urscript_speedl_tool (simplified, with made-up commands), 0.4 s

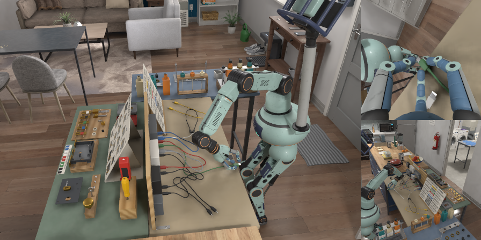R 264 1079 1166, 72 69 9, -68 73 -9, 28, tips 0 -21 147, 19 11 147, -19 11 147. Base. Camera 1965, -1 57 82, 100 2 0

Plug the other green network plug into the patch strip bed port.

speedl(in_tool([-0.001, 0.013, 0.016, 0.00, -0.01, -0.01]), a=5)
rq_move(204)
set_thumb([0.000, 0.000, 0.000])
set_index([0.000, 0.000, 0.000])
set_middle([-0.004, 0.000, -0.001])
set_base([0.000, 0.000, 0.000])
